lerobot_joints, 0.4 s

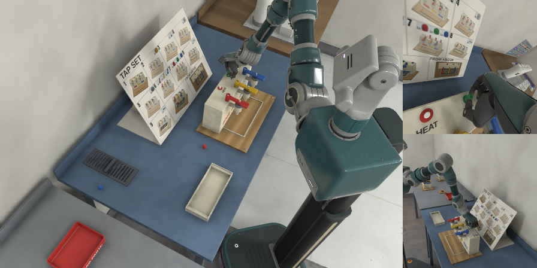R joints 16 126 -90 117 19 -31 150, 120 -626 974, 0 0 -100, 8 -100 0, 4, tips 17 33 106, 18 60 108, 6 45 64, -10 42 58, -21 41 52. Torso joints 799. Base. Camera 564 426 2042, -19 -57 -80, -97 23 7
{"j1.pos": 16.4, "j2.pos": 125.5, "j3.pos": -90.5, "j4.pos": 117.4, "j5.pos": 18.7, "j6.pos": -30.9, "j7.pos": 150.1, "grip.pos": 5, "thumb_x.pos": 17.4, "thumb_y.pos": 32.6, "thumb_z.pos": 106.4, "index_x.pos": 18.2, "index_y.pos": 59.6, "index_z.pos": 108.2, "middle_x.pos": 6.3, "middle_y.pos": 44.6, "middle_z.pos": 64.3, "ring_x.pos": -9.7, "ring_y.pos": 41.9, "ring_z.pos": 58.0, "little_x.pos": -21.2, "little_y.pos": 41.0, "little_z.pos": 52.3, "t1.pos": 799.2, "forward.pos": 0.0, "left.pos": 0.0, "turn_left.pos": 0.0}

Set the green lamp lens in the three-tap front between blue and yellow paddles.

{"j1.pos": 17.1, "j2.pos": 124.4, "j3.pos": -91.1, "j4.pos": 117.0, "j5.pos": 18.1, "j6.pos": -31.6, "j7.pos": 150.4, "grip.pos": 2, "thumb_x.pos": 17.3, "thumb_y.pos": 33.6, "thumb_z.pos": 106.4, "index_x.pos": 18.2, "index_y.pos": 58.6, "index_z.pos": 108.2, "middle_x.pos": 6.3, "middle_y.pos": 44.6, "middle_z.pos": 64.3, "ring_x.pos": -9.9, "ring_y.pos": 41.3, "ring_z.pos": 58.6, "little_x.pos": -20.9, "little_y.pos": 41.0, "little_z.pos": 52.3, "t1.pos": 799.2, "forward.pos": 0.0, "left.pos": 0.0, "turn_left.pos": 0.0}
